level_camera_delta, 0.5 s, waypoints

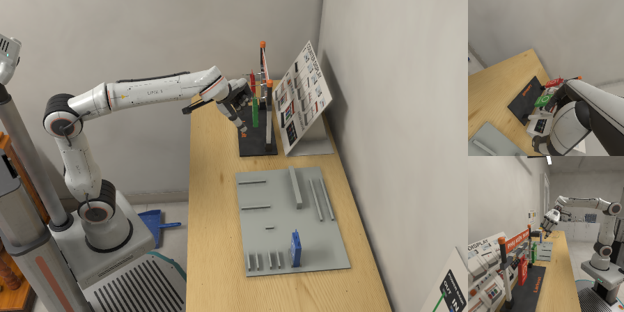R -4 923 1163, 45 89 3, -8 0 100, 45, tips 21 21 177, 21 112 178, 9 62 106, -14 57 94, -31 55 84. Base. Camera 1168, -2 68 73, 100 3 0

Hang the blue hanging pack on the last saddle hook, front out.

R575524314495500508499t500500500i500500500m500500500r500500500l500500500 B500500500
